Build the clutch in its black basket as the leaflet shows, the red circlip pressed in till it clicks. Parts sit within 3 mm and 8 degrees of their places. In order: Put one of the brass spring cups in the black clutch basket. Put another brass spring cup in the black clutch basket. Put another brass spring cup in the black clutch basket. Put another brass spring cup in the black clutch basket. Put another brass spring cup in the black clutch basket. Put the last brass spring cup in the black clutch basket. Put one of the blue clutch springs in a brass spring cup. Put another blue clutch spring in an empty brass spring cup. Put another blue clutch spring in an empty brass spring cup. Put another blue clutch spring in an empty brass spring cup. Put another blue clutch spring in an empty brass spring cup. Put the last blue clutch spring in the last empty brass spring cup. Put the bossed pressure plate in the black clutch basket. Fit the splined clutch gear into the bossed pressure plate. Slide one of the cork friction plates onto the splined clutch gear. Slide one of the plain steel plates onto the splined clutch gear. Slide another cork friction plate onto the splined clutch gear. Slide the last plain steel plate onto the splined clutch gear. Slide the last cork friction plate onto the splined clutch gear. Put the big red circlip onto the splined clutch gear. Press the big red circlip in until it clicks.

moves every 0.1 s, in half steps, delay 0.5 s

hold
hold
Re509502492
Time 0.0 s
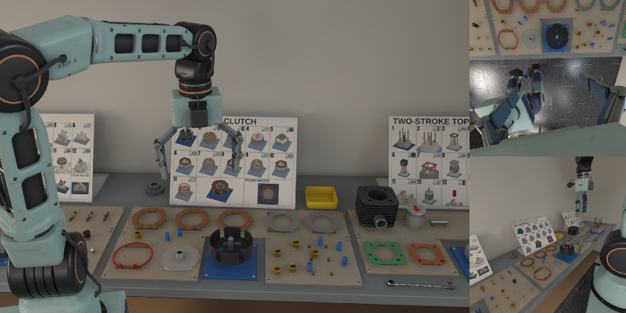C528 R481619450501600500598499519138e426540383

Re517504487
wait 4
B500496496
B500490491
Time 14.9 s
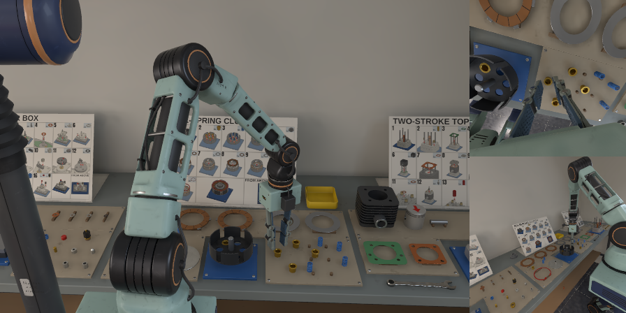C528 R528694489500600500589501545027e475563455

R497520501
R499524502
R500520500
R500512500
hold
R500500500
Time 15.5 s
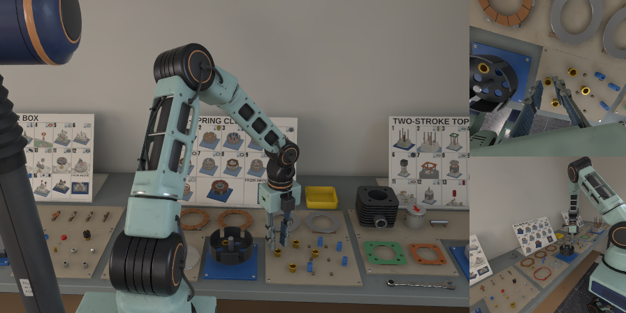C528 R527696489500600500589500546033e476564455

hold
R500500500500500500485
hold
hold
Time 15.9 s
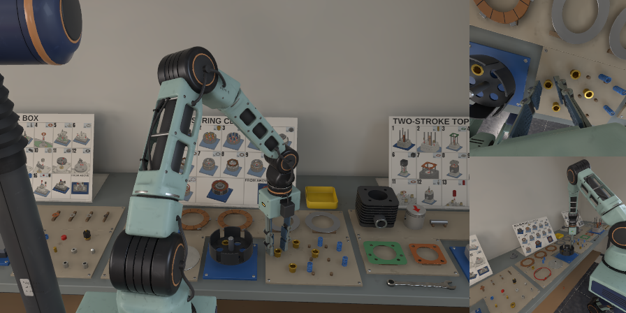C528 R527699489500600500589500546033e477565457

hold
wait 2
R500492500
R498478499
R489450496
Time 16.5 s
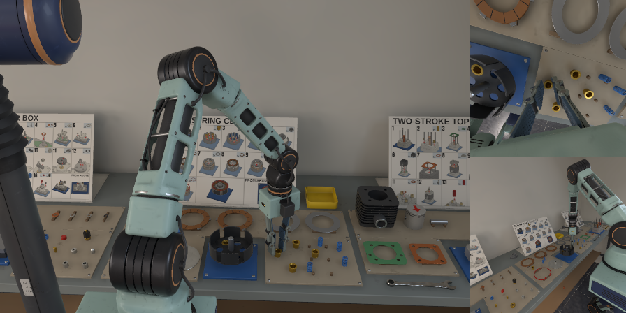C528 R527699489500600500589500546022e477565457

R474426489
R446412478e443444435
R418418466e435440421
R400442461
R403470460
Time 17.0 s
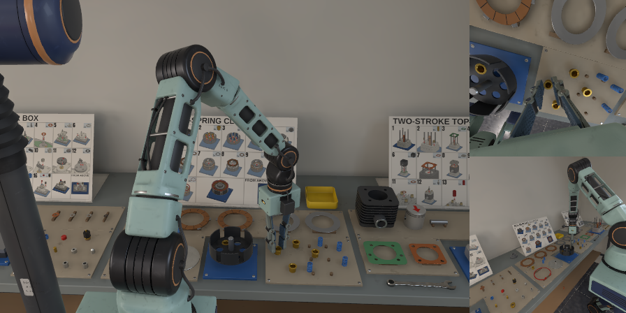C528 R527696488500600500589500546022e476564455

R424490468
R452500479497500501500
R475510490
R490520497
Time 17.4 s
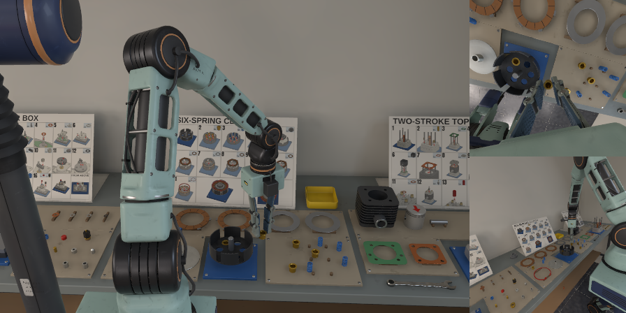C528 R511677482501600501589499546022e463549437

R500542500
R502558501
R500552500
R500530500
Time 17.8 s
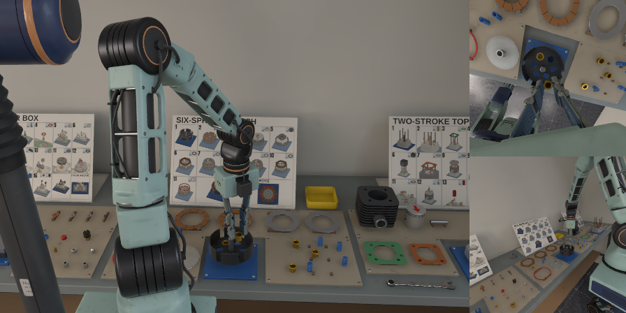C528 R499677478501600500589500546022e459546429

R501512498
R500504500
hold
hold
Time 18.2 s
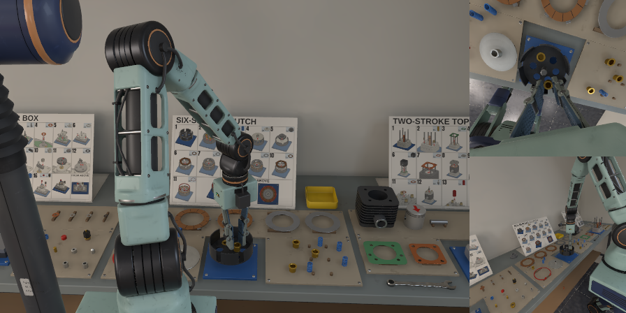C528 R499686478500600499589500546022e460549435

hold
hold
R497502501
R497504501
R498508499
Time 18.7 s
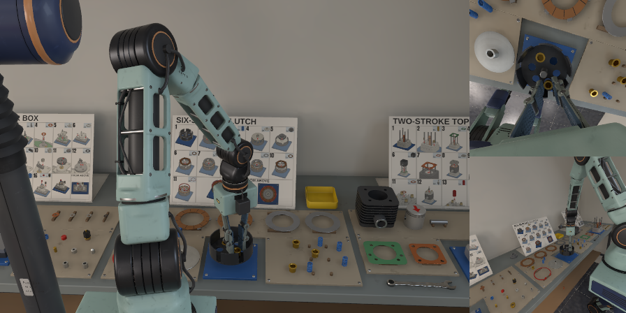C528 R499689478500600500589500546022e460550439

R500510500
R500510500
R500510500
R500510500
R500508500
R500504500
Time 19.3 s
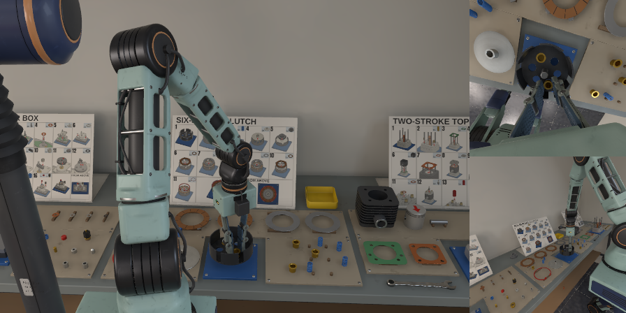C528 R499690478500600500589500546022e461551440

hold
hold
R500500500500500500510
R500500500500500500505
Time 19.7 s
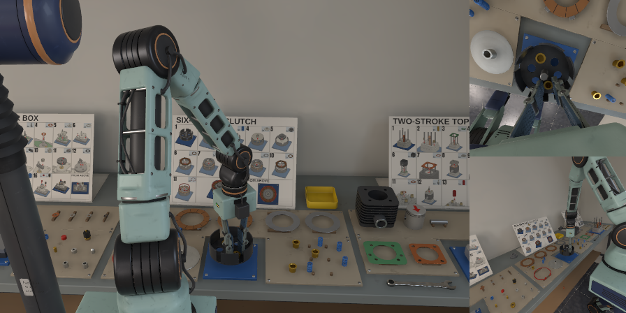C528 R499692478500600500589500546022e461552441

hold
hold
hold
hold
R500488500
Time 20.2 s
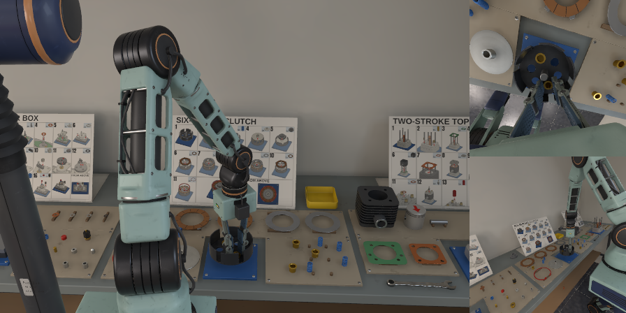C528 R499692478500600500589500546024e461552441

R500474500
R500454500
R500442500
R501456498500502500500
R505480499500506500500
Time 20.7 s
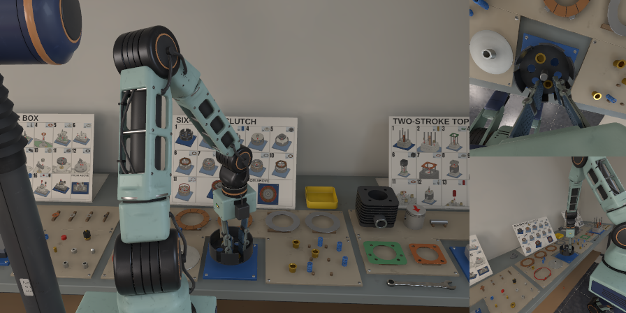C528 R499692478500600500589500546027e461552441

R522496499499518502500e497506510
R544500496499534502500
R568500491500552500500
R586500487500566500500
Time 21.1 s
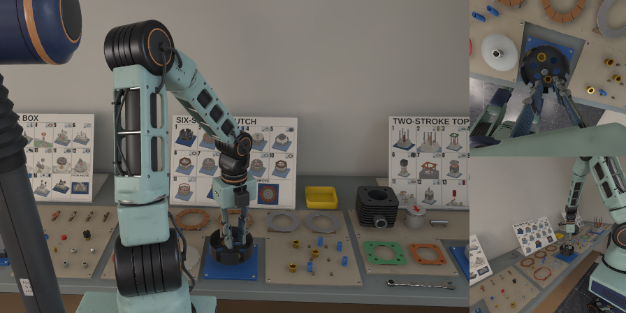C528 R499681477500600500589500546027e460547432

R591502486500572500500
R593502487500574500500
R590510488500572500500
R581522487499564497500
